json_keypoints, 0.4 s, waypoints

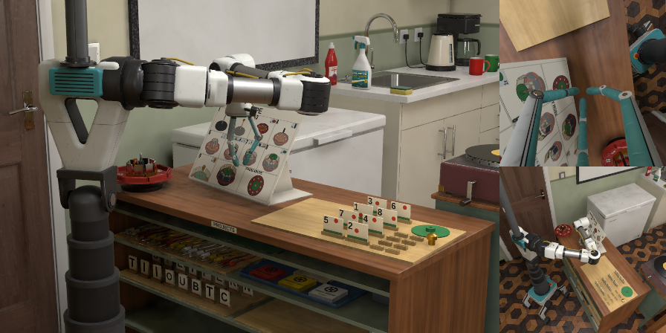R 465 -289 953, 0 0 -100, -27 96 0, 17, tips 0 -15 199, 13 8 199, -12 8 199. Base. Camera -1827 -902 1543, 94 24 -25, 24 -97 0
{"arm": {"points": [464.9, -289.0, 1072.5, 470.5, -306.5, 952.5, 460.3, -270.7, 952.6], "thumb": [0.0, -15.3, 199.3], "index": [12.9, 7.9, 199.3], "middle": [-12.4, 7.8, 198.9]}, "base": [0.0, 0.0, 0.000]}

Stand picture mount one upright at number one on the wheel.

{"arm": {"points": [430.9, -396.7, 1066.7, 424.5, -414.2, 946.7, 437.3, -379.1, 946.7], "thumb": [0.0, -15.0, 199.3], "index": [13.0, 7.9, 199.3], "middle": [-12.5, 7.8, 198.8]}, "base": [0.0, -0.2, 0.000]}
